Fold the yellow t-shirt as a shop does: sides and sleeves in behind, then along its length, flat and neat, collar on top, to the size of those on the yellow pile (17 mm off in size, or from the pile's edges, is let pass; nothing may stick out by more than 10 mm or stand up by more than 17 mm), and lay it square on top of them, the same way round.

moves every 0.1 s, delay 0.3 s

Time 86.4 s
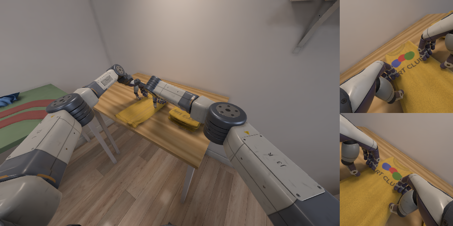C540 R483605396483598511537496593038t515520624i521573625m504574625r488574622l472576609e540559307 L457605416515598491435503424038t515479624i521427625m504427625r487427622l473424610e421561323 E509540

R500506500 L499506501
R500506500500501500500 L499506500
R500506500 L500506500
R500506500 L500506500
R500506500 L500506501
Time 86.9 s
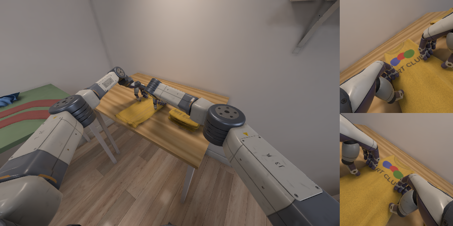C540 R483608396483598511537496593038t515520624i521573625m504574625r488574622l472576609e540560307 L457608416515598491435503424038t515479624i521427625m504427625r487427622l473424610e422563323 E509540

R500507500 L499507501
R500500501m500500501r500501500 L500499500t499501500
R500500501t500499501
R500501501m499499501
hold
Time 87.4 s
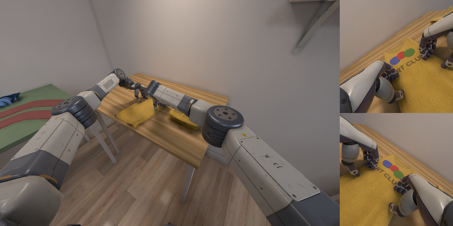C540 R483610397483598512538495593038t515521624i521573625m504574625r488573622l472576609e540562307 L456610416515598491435504424037t516479624i521427625m504427625r487427622l473424610e423564324 E509540

Rr499501500
Rt499500500 Lt499501500
hold
Rt499499500r500501500 L500502501
R500502500 L500503500
R500503500t500499500 L500504500500501500500
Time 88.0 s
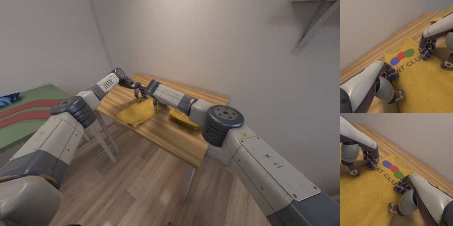C540 R483609396483598512538496592037t515521625i521573625m504573626r487574621l472576609e540561307 L457610416515598491435503424038t515480624i521427625m504427625r487427622l473424610e422564323 E509540

Rm501501499 L500504500
R500504501 L501504500t499501501
L500505500500500500500
hold
Rm500500501
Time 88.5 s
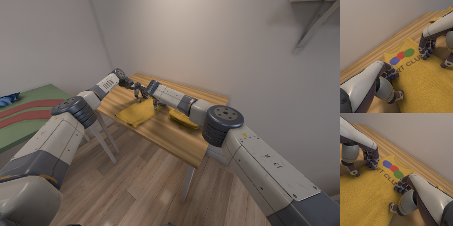C540 R483609396483598512538495592037t515521625i521573625m504574625r487574621l472576609e540562307 L457610416515598491434504425038t515480624i521427625m504427625r487427622l473424610e423564324 E509540

R500504501t499498500 Lt500502500
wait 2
Rm499500500r500501501
hold
Lt501502500
Rt499498500m500500501
Rt500504500i500496500m500496500r500495500l500495500 Lt500496500i500505500m500505500r500505500l500503500
Rr500494500 L500506501
Rt500505500i500496500m500495500r500494500l500495500 Lt500495500i500505500m500505500r500505500l500504500
R499505501t500505500i500496500m500496500r500494500l500495500 Lt500495500i500505500m500505500r500505500l500504500
Ri500496500m500496500r500494500l500495500 Lt500495500i500505500m500505500r500505500l500504500
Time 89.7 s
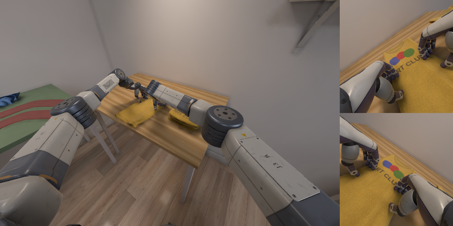C540 R483609397483598512538495592037t515521624i521573625m504573625r487573622l472575609e539562307 L457610416515598492434504425036t515479624i521428625m504428625r487428622l473425610e422564324 E509540

Rt499505500i500496500m500496500r500494500l500495500 Lt500495500i500505500m500505500r500505500l500505500
R500504501t499505500i500496500m500496500r500494500l500495500 Lt500494500i500505500m500505500r500505500l500505500
Rt499505500i500496500m500496500r500494500l500495500 Lt500494500i500505500m500505500r500505500l500506500
Rt500505499i500496500m500496500r500494500l500495500 Lt500494500i500505500m500505500r500506500l500506500
R500505502t500506500i500495500m500496501r500494500l500494500 L500505501t500494499i500505500m500505500r500506500l500506500
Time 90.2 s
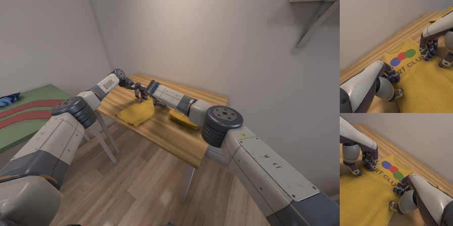C540 R483610397483598512538495592025t516526625i521566625m504567625r487563622l472566609e539562307 L457610416515598492434504425023t515474625i521436625m504435625r487436622l472431610e423564324 E509540

Ri500495500m500496501r500494499l500494500 Lt499493499i500506500m500505500r500506500l500506500
Rt499505500i500495500m500502501r500493499l501494500 L500506501i500506500m500505500r500506500l500506499
Rt499506499i500495500r500494499l501494500 Lt499494500i500507500m500505500r500506500l500506499
Rt499507499i500495500r500495500l500494500 Lt500494500i500507499m500505500r500506500l500506500
Ri500494500 Lt500499499i500508498m500503500
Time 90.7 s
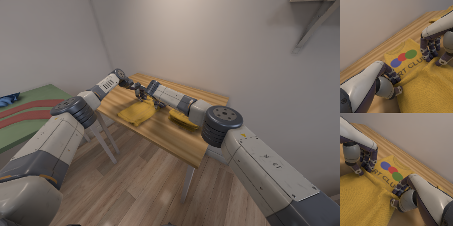C540 R483609397483598512538495592012t516533625i521559625m504560625r487554622l472557609e539562307 L457610416515598492434504425010t516468625i521443626m504442625r487445622l472441610e422564324 E509540

R500504501t499506500i500493499 Lt501482494i499511496m500505498l501504500
Rt499501500i500492498 Lt503468487i498517493m500509496
R500505501t500510497i499492497m500498500r500502500l500503500 Lt505458479i497522489m501512494
Rt502525490i498485494m500494498l500502500 Ll500501500
Rt504537481i497478490m500491496
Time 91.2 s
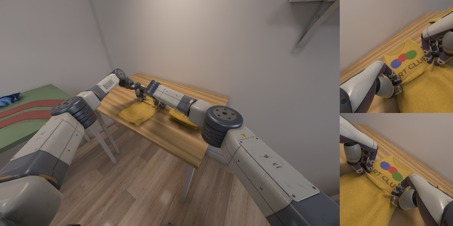C540 R483609397483598512538495592006t516537625i521554627m504562625r487548622l472550609e539562307 L457610416516598492434504425004t516467625i522449626m504446626r487453622l472449609e422564324 E509540

R500504501t504539479i498476489m500491497
hold
hold
R500505501i497474488m501492497r500499500
Rt504538479l500499500
Rm501491497
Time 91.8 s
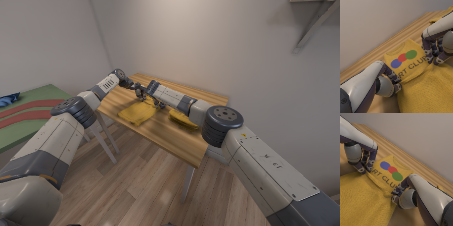C540 R483610397483598512538495592001t516540624i521554627m504558624r487550622l472551609e539562307 L457610416516598492434504425001t516463625i521448626m506446626r487453622l472451609e422564324 E509540

R500504501r501499500
hold
Rm500491496
R499505501r500499499
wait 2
R500502501 L500504500
R500500501 L500501500
R500497501500500500500 L499498500500500500500
R500494501501500500500 L499494500500500499500
R500491500 L500491500501500499500
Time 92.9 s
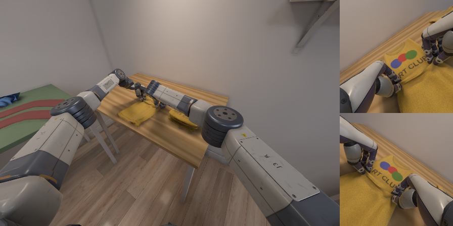C540 R483609397483598512538495592001t517540625i522554627m505558624r488549622l472551609e539562307 L457610416516598492434504425001t516463625i521448626m506446626r487453622l472451609e422564323 E509540

R500489500501500500500 L501489500501500499500
R500488500501500499500 L500488500501500499500i497524488
R500488500501500499500 L499487500501500499500
R500488499501500500500 L499487500501500499500
R501488499501501500500 L500488500501500499500
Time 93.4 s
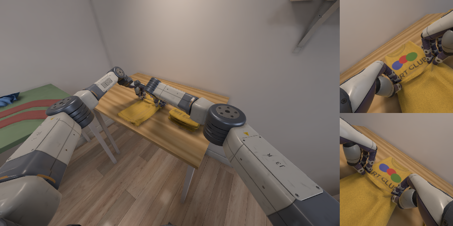C540 R483606396483598513538494592001t517540625i522554627m505558624r488549621l472551609e541560307 L457607416516598493434505425001t516463625i521448626m506447626r487453622l472451609e420563322 E509540

R500489500501500499500 L500489500501500499500
R500489500501500499500 L500489500
R500490500501500500500 L500490500501500499500
R501491500501500500500 L500491500
R501493500501500500500 L500492500
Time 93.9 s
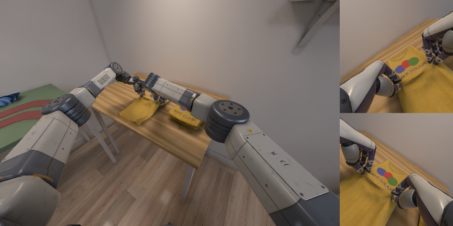C540 R483600396484598515538492592001t517540625i522554627m505558625r488549621l472551609e541557307 L457600416518598495435508425001t516463625i522448626m506447626r487453622l472451609e418561322 E509540

R500495500 L499494500
R500497500 L500497500
hold
L500500500500500499500
hold
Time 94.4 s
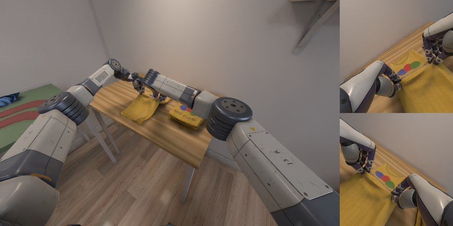C540 R484595396484597517538491592001t517540625i522554627m505558625r488549621l472551609e542555307 L457595416519598495435509425001t516463625i522448626m506447626r487453622l472451609e418559322 E509540

hold
hold
R500497500501500499500 L500497499
R500494499501501499500 L500494499501500500500
R499491499501501500500 L499491499
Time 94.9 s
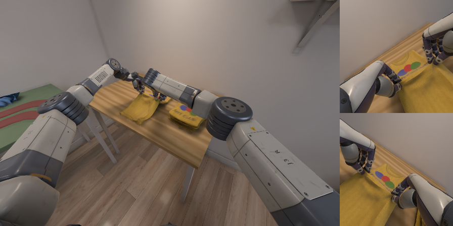C540 R484595396484597516538491592001t517540625i522554627m505558625r488549621l472551609e542555307 L457595416520598496435510425001t516463625i522448626m506447626r487453622l472451609e418559322 E509540

R499490499502501500500 L499490499501500499500
R500489499 L500489500502500499500
R501489499501500499500 L500489499502500499500
R500488499502500499500 L500487499501500499500
R500487499502501499500e501491499 L500486499501500498500
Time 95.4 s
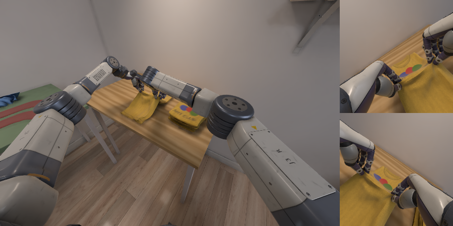C540 R483591396485597519540488591001t517540625i522554627m505558625r488549621l472550609e542553307 L456591415521598497435512425001t516463625i522448626m506447626r487453622l472451609e416558321 E509540

R500485499502501499500e500489499 L500485499502500498500
R500485499502501499500e500491499 L500485499502500499500
R500484498502501499500e500490499 L500484499502500499500
R501484499502501499500 L501484499502500498500e495491497
R501483499503501499500 L501483498502500498500e495491499
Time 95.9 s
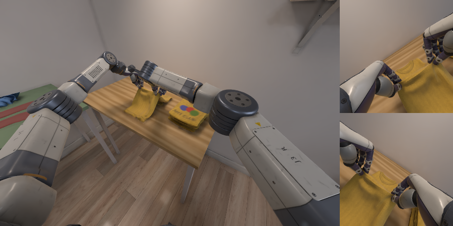C540 R484584395487597522540484590001t517540625i522554627m505558625r488549621l472550609e543549307 L456584415523597500435516425001t516463625i522448626m506447626r487453622l472451609e414557320 E509540

R500482498503500499500 L501481498502500498500
R501482498502500499500 L501482498
R502481499502500499500 L501481499502500499500
R502481499503501498500 L501480499502500498500
R501480498 L501480498502500498500
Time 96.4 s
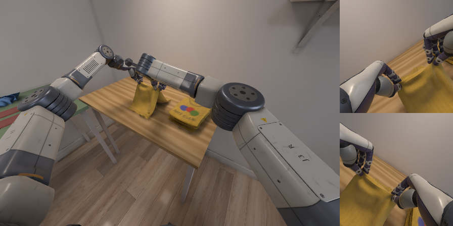C540 R484575395489596527541480589001t517540625i522554627m505558625r488549621l472550609e543544306 L457575415526596504436520426001t516463624i522447626m506446626r487453622l472451609e412553319 E509540

R501479498502500499500 L502479498502500498500
R502478498503500499500 L503478498503500498500
R504477498503500499500 L504477498503500498500
R505477497503500499500 L504477497502500498500
R506477497503500499500t504538479 L505476497502500498500
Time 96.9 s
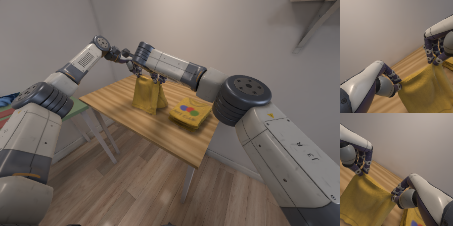C540 R485565394492595531541475588001t517540625i522554627m505558625r488549621l472550609e543539306 L458565414529595507437525427001t516463624i522447626m506446626r487453622l472451609e411550319 E509540

R506476497503500499500 L506476497502500498500
R507477496502500498500 L508477496502500498500
R508477496502500498500 L508478496502500498500
R509479496502500499500e510487497 L509480496502500499500e501490497
R510482496502500499500 L510482496502500499500e500490498
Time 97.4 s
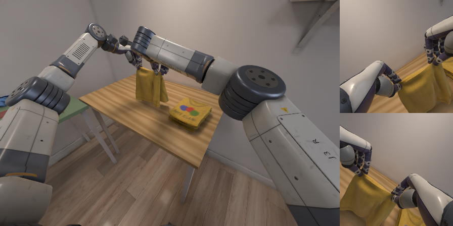C540 R488552393494593536541469586001t517540625i522554627m505558625r488549621l472550609e546534305 L461552413532594511438530428001t516462624i522447626m506446626r487453622l472451609e411546318 E509540

R512485495502500499500 L511484495502500498500
R513487496502500499500e516488496 L513486496
R517487497e519485495 L516488497501500499500
R521488497501500500500e522488496 L522489497501500499500
R526489498501500500500e525492497 L525489498501500499500
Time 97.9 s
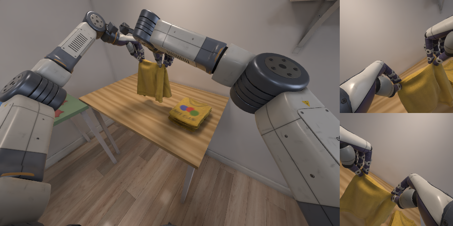C540 R493542391496592540540465585001t517540624i522554627m505558625r488549621l472550609e551528304 L466542410535593515439534429001t516462624i522447626m506446626r487453622l472451609e411541318 E509540

R528490499e525496498 L528489499501500499500
R530490499501500499500e527501499 L530490499501500499500
R530491499 L531492499501500499500
R531493499501500500500 L531493499
R531494499501500500500 L531494499501500499500
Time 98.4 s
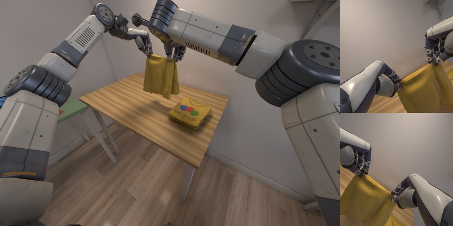C540 R506536390497591541540463584001t517540624i522554627m505558625r488549621l472550609e563523302 L478536409537592516439537430001t516462624i522447626m506446626r487453622l472451609e416538319 E509540

R530496499 L529495499
R528497499501500499500 L528497499501500499500
R526499499e523500493 L526498498
R525500498i496473487 L525500498501500500500
R524500498501500500500 L524500498501500500500
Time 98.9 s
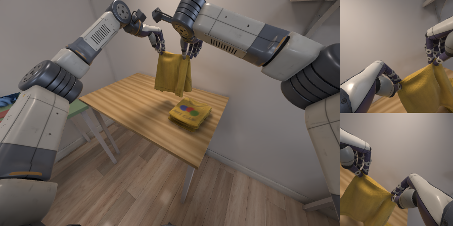C540 R522533389497590543539461583001t517540624i522554627m505558625r488549621l472550609e577524300 L495533409538591517440538430001t516462624i522447626m506446626r487453622l472451609e424536321 E509540

R523499498 L523500498501500499500e509496501
R523500498 L522500498
R522500498501500499500 L521500497
R521500498 L521500498
R521500498 L521500498501500499500
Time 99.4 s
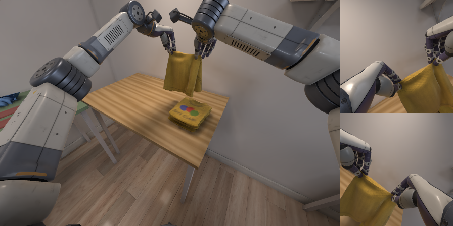C540 R535533388498590545539460583001t516540624i522554627m505558625r488549621l472550609e588525297 L508533408539590519440540431000t516462624i522447626m506446626r487453622l472451609e430535323 E509540

R520500498 L520500498
R518500498e514500492 L518500498
R517500498501500500500 L517500498
R517499497 L517500498
R516500498 L516500498
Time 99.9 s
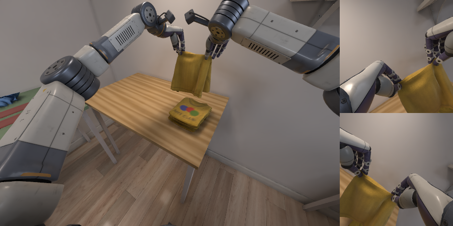C540 R546533387498589545539459582001t516540624i522554627m505558625r488549621l472550609e597527293 L519533407540590520440541431000t516462624i522447626m506446626r487453622l472451609e437534323 E509540

R515500498 L515500498
R514500498 L514500498501500499500
R513499498 L513499498
R511500499 L512500499
R511500499 L511500499
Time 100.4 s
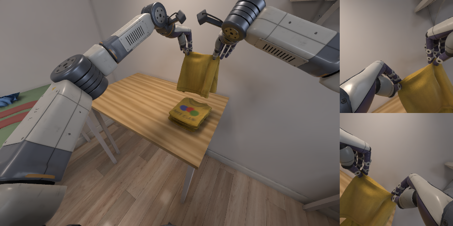C540 R554533386499589546539458582001t516540624i522554627m505558625r488549621l472550609e604528290 L527533406540590520440541431000t516462624i522447626m506446626r487453622l472451609e443533324 E509540

R510500499 L509500499
R508500499501500499500 L507500499
R504500499 L505500499
R501500500500500500500
hold
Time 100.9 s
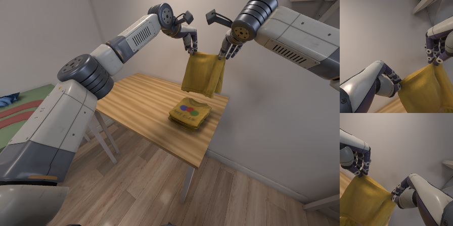C540 R560533385499589546539458582001t516540624i522554627m505558625r488549621l472550609e608529287 L533533405540589520441542431000t516462624i522447626m506446626r487453622l472451609e447533324 E509540

hold
hold
hold
hold
hold
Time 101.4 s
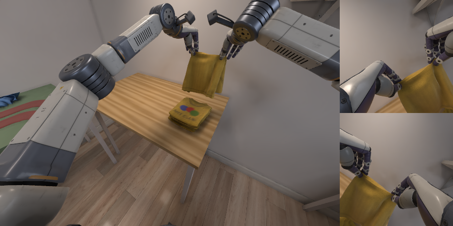C540 R561533385499589546539457582001t516540624i522554627m505558625r488549621l472550609e609529287 L534533405540589520441542431000t516462624i522447626m506446626r487453622l472451609e448533324 E509540

hold
hold
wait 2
R502500502 L501500502
R503501504501500499500 L503501504501500499500
R505502505502500499500 L505502506
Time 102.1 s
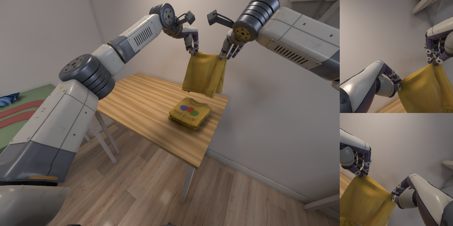C540 R561533385499589546539457582001t516540624i522554627m505558625r488549621l472550609e609529287 L534533405540589520441542431000t516462624i522447626m506446626r487453622l472451609e448533324 E509540

R505503506 L505503507501500499500
R505503507502500500500 L506503507502500499500
R506504508502500499500e501501499 L505503508502500498500
R506504508502500499500 L506504508502500498500
R506504508502500499500 L506504508
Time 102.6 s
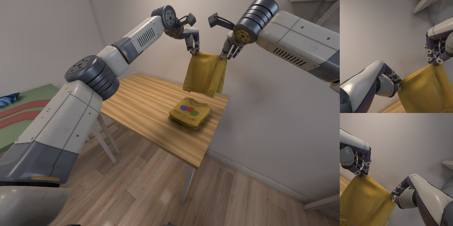C540 R563534388500588548538456581001t516540624i522554627m505558625r488549621l472550609e609530287 L536534407541588522441544432000t516462624i522447626m506446626r487453622l472451609e451534324 E509540

R506505508502500499500 L506505508502500499500
R507506508502500499500 L507506508502500498500
R507507508503500499500 L506507509502500498500
R506508507 L506507508502500499500
R505508506502500499500 L505508507502500499500t504463480
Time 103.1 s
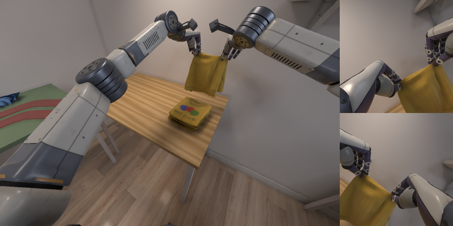C540 R566536392501586551537452579001t516541624i522554627m505558625r488549621l472550609e609531287 L539536412544587524442548434000t516462624i522447626m506446626r487453622l472451609e457535324 E509540

R505508506502500499500 L504508506502500498500
R504510506502500499500 L503509506
R503511505 L503511505501500499500
R503512504502500500500 L504512504502500499500
R503513504502500499500 L503514504e499507502
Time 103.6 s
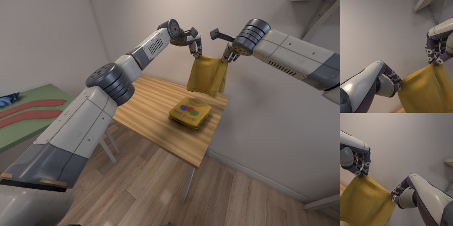C540 R569540396503584554536448578001t516541624i522554627m505558625r488549621l472550609e610535288 L542540416546584527444552435000t516462624i522447626m506446626r487453622l472451609e461538324 E509540

R502515504 L503515504501500499500e499506501
R502515503501499500500 L502515503501500499500
R501514501 L501514501
R500513499 L500512500
R497511496e502501499 L497511497
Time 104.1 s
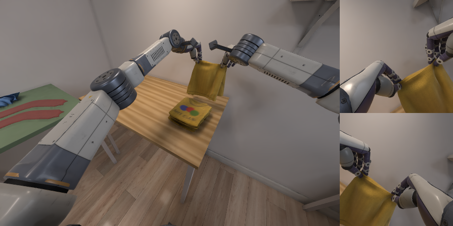C540 R571547398504583556536446576001t516541624i522554627m505558625r488549621l472550609e611539288 L544547418548583529444554437000t516462624i522447626m506446626r487453622l472451609e462542325 E509540

R496510494 L495510494499500500500
R494508492499500500500 L493508492
R493507491 L493507490499500501500
R493505490499500501500 L493505489499500501500
R492503489499500501500 L492504488499500501500
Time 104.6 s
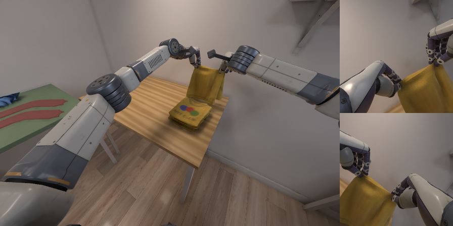C540 R570554397503582557535446576001t516541624i522554627m505558625r488549621l472550609e613541287 L543553417548583528445554436000t516462624i522447626m506446626r487453622l472451609e457546326 E509540

R491502487498500500500 L491503488499500501500
R490502487498500500500 L490502487
R490501487 L490501487499501501500
R490502487499500501500 L491501486498501501500
R492502487 L492502487
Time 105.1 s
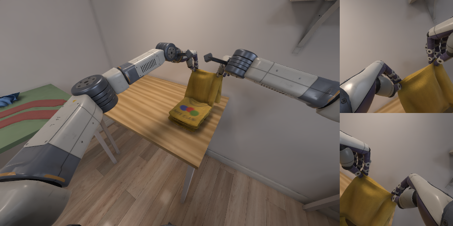C540 R565556391503584555536448578001t516541624i522554627m505558625r488549621l472550609e614542286 L538556411546584528444552435000t516462624i522447626m506446626r487453622l472451609e446547327 E509540

R492503488498500501500e500496499 L492503488499500501500
R492504489 L492504489
R492504490499500500500 L492504490499500501500
R493504491 L492505490e486497497
R493504491499500500500 L493505491
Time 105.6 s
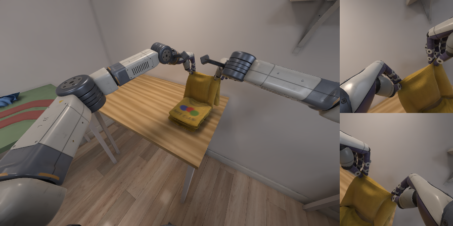C540 R560557384501585553536450579001t516541624i522554627m505558625r488549621l472550609e615542286 L533557404545585526443550435000t516462624i522447626m506446626r487453622l472451609e436547326 E509540

R493505491 L494505491499500500500
R493505491499500501500 L494505492
R494506492 L495505492499501501500
R495506493 L495505493
R496505494499500500500 L495505493499500501500
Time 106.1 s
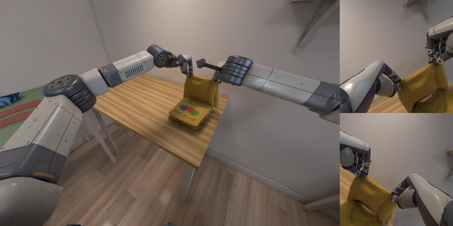C540 R557559379501585552537451579001t516541624i522554627m505558625r488549621l472550609e615542286 L530560399545586525443549434000t516462624i522447626m506446626r487453622l472451609e429546324 E509540

R496505494 L495505494
R496504494 L496504495
R496504495 L497504495
R497504496 L497504495
R497504497 L497504496
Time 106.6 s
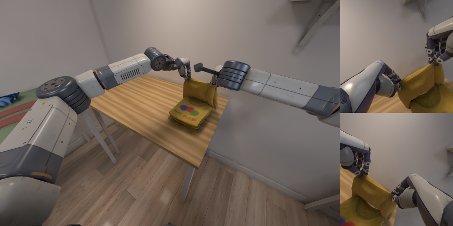C540 R554562375501586551537453580001t516541624i522554627m505558625r488549621l472550609e615543286 L527562395544587524442547433000t516462624i522447626m506446626r487453622l472451609e424547323 E509540

hold
hold
hold
R499501498 L500501498
R498502497 L498502497
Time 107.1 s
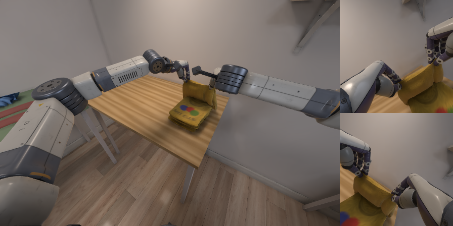C540 R553564374501586551537453580001t516541624i522554627m505558625r488549621l472550609e615544286 L526564394544587524442547433000t516462624i522447626m506446626r487453622l472451609e422548323 E509540

R497503496499500501500e501498499 L497504496
R497504495 L497504496499500500500
R497504495 L497505495
R496505494 L496505494
R496506494 L495506494
R495506493 L495506493
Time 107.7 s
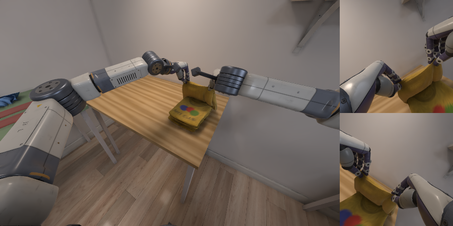C540 R552565372500587550538454580001t516541624i522554627m505558625r488549621l472550609e615543286 L525565392543587523442547433000t516462624i522447626m506446626r487453622l472451609e420548322 E509540

R495507493499500500500 L495507493500500501500
R495507493 L495507493
R495508493 L495508492
R494508492 L495508492499500500500
R494508492499500501500 L494508492e491500496
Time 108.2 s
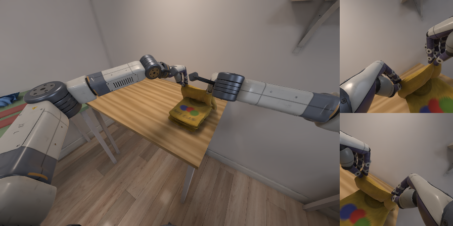C540 R549568369500587550538454580001t516541624i522554627m505558625r488549621l472550609e615545286 L522568389543587523442546433000t516462624i522447626m506446626r487453622l472451609e416550321 E509540

R494508492 L494508492
R494508491 L494509491
R494509491 L494510491499500501500
R493510492e498501502 L494510491
R494510492 L494510492
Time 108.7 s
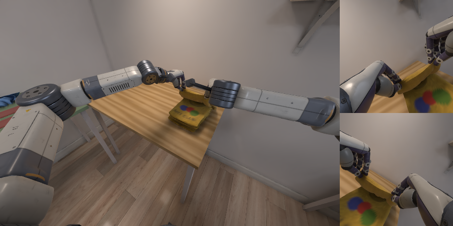C540 R546573365499587549538455581001t516541624i522554627m505558625r488549621l472550609e614547287 L519573385543588523442546433000t516462624i522447626m506446626r487453622l472451609e412551319 E509540

R494509491499500500500 L494510492
R493510491 L494510491
R493510492 L494510491499500500500
R494510492 L494509492
R494509492 L494509492499500501500
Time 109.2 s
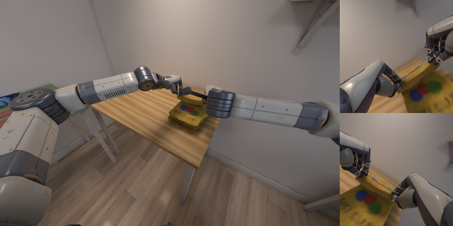C540 R543578360499588548538456581001t516541624i522554627m505558625r488549621l472550609e613548288 L516578380542588522441545432000t516462624i522447626m506446626r487453622l472451609e407554317 E509540

R494509492499500501500 L494509492
R494508492 L494509492
R495507492 L494508493
R495507493 L495507493
R495507493 L495506493
